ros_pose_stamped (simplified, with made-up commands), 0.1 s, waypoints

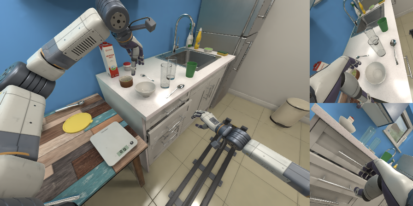R 602 -132 177, 48 42 -77, 58 51 64, 35, tips 15 22 124, 21 72 125, 4 72 125, -12 72 122, -28 75 109. L 593 195 487, 0 0 -100, -100 0 0, 96, tips 15 12 123, 21 -106 124, 4 -106 125, -13 -107 122, -28 -104 102. Base. Head 12 41. Camera 132 17 693, 74 16 -66, 21 -98 0
right_pose: {position: {x: 0.6025, y: -0.1324, z: 0.1766}, orientation: {x: 0.387, y: 0.858, z: 0.310, w: 0.138}}
right_gripper: {position: 0.0352}
right_thumb: {thumb_x: 0.0150, thumb_y: 0.0218, thumb_z: 0.1241}
right_index: {index_x: 0.0209, index_y: 0.0719, index_z: 0.1251}
right_middle: {middle_x: 0.0041, middle_y: 0.0721, middle_z: 0.1251}
right_ring: {ring_x: -0.0124, ring_y: 0.0721, ring_z: 0.1218}
right_little: {little_x: -0.0278, little_y: 0.0746, little_z: 0.1089}
left_pose: {position: {x: 0.5934, y: 0.1953, z: 0.4869}, orientation: {x: -0.707, y: 0.707, z: 0.000, w: 0.000}}
left_gripper: {position: 0.0960}
left_thumb: {thumb_x: 0.0151, thumb_y: 0.0120, thumb_z: 0.1231}
left_index: {index_x: 0.0211, index_y: -0.1056, index_z: 0.1242}
left_middle: {middle_x: 0.0040, middle_y: -0.1062, middle_z: 0.1253}
left_ring: {ring_x: -0.0125, ring_y: -0.1069, ring_z: 0.1215}
left_little: {little_x: -0.0281, little_y: -0.1044, little_z: 0.1022}
base: {forward: 0.0000, left: 0.0000, turn_left: 0.000}
head: {pan: 0.209, tilt: 0.715}

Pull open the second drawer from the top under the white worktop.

right_pose: {position: {x: 0.6216, y: -0.0870, z: 0.1076}, orientation: {x: 0.296, y: 0.867, z: 0.381, w: 0.128}}
right_gripper: {position: 0.0357}
right_thumb: {thumb_x: 0.0151, thumb_y: 0.0212, thumb_z: 0.1241}
right_index: {index_x: 0.0209, index_y: 0.0721, index_z: 0.1249}
right_middle: {middle_x: 0.0041, middle_y: 0.0723, middle_z: 0.1249}
right_little: {little_x: -0.0278, little_y: 0.0744, little_z: 0.1089}
left_pose: {position: {x: 0.5936, y: 0.1955, z: 0.4867}, orientation: {x: -0.707, y: 0.707, z: 0.000, w: 0.000}}
base: {forward: -0.0004, left: 0.0003, turn_left: 0.000}
head: {pan: 0.197, tilt: 0.729}
